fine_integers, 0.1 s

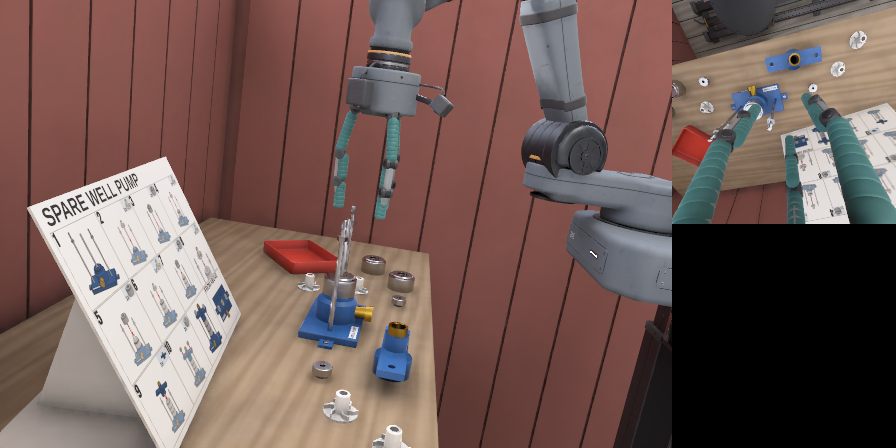R 515 155 247, 0 1 -100, -50 87 1, 73. Base. Camera 461 1018 410, 11 -97 -23, -98 -14 13
51526,15515,24727,8140,-30324,-110,7334,0,0,0

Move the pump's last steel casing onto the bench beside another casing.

53268,10623,24827,8121,-30308,-34,7334,-1,-2,0
